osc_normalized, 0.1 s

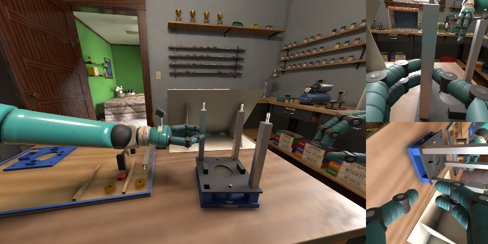R 515 -187 159, 3 81 -59, 2 59 81, 22, tips 0 -20 146, 12 19 146, -12 19 146. L 535 97 137, 38 -93 0, -93 -38 0, 10, tips 0 14 143, 12 -13 145, -12 -13 145. Base. Head 19 17. Camera 196 31 285, 90 32 -30, 33 -94 0

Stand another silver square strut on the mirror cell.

[0.000, 0.000, 0.000, 0.000, 0.000, 0.000, 0.65, 0.000, 0.000, 0.000, 0.000, 0.000, 0.000, 0.000, 0.000, 0.000, 0.000, 0.000, -0.014, 0.000, 0.000, 0.000, 1.00, 0.000, 0.000, 0.000, 0.000, 0.000, 0.000, 0.000, 0.000, 0.000, 0.000, 0.000, 0.000, 0.000, 0.000]
